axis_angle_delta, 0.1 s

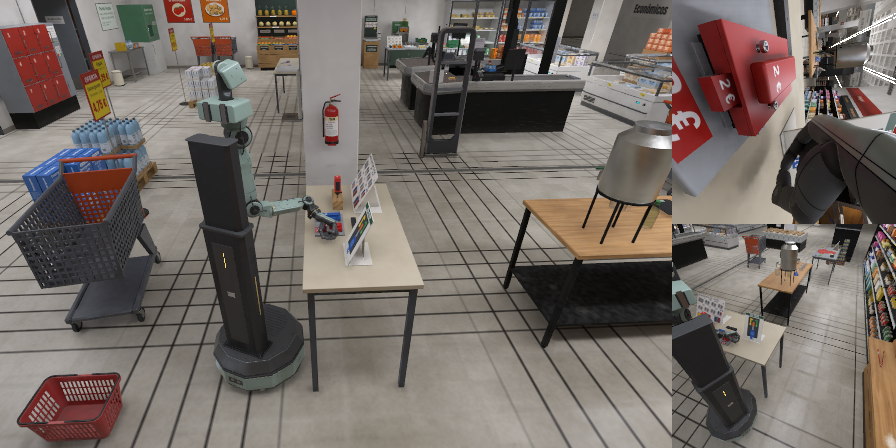R 271 -398 894, -67 -33 -67, 44 -90 0, 0, tips 23 44 129, 25 65 131, 8 53 81, -14 50 72. Base. Camera -1429 -1126 2133, 79 32 -52, 37 -93 0

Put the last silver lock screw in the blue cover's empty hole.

position: 0.0 0.0 0.1; rotation: 0.35 -0.82 -0.45 0.6; thumb: 0.0 0.2 -0.1; index: 0.0 -0.2 -0.1; middle: 0.0 0.0 -0.1; ring: 0.0 0.0 -0.1
base: 0.0 0.0 0.0
